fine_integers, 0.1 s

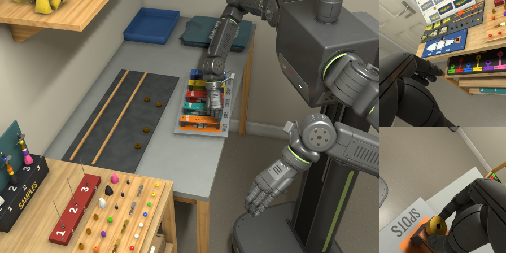R 273 -246 885, -1 -2 -100, 21 98 -2, 9, tips 12 24 104, 13 55 105, 5 37 59, -8 33 53, -18 33 47. L 380 390 1194, 0 0 -100, -99 -17 0, 81, tips 13 10 103, 18 -89 104, 3 -90 105, -11 -90 102, -24 -88 86. Base. Camera 699 927 1963, -19 -72 -67, -96 27 -2
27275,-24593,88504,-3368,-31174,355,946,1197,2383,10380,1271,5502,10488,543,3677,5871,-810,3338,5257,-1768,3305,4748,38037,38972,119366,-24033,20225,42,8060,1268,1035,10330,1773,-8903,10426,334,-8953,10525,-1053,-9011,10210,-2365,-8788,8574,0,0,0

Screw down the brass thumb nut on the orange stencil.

27275,-24480,88577,-9638,-29915,75,0,1465,3688,10012,1481,4089,10071,542,3677,5599,-811,3342,5093,-1752,3302,4622,38048,38976,119361,-24025,20217,49,8060,1268,1035,10330,1773,-8903,10426,334,-8953,10525,-1053,-9011,10210,-2365,-8788,8574,2,-2,-2
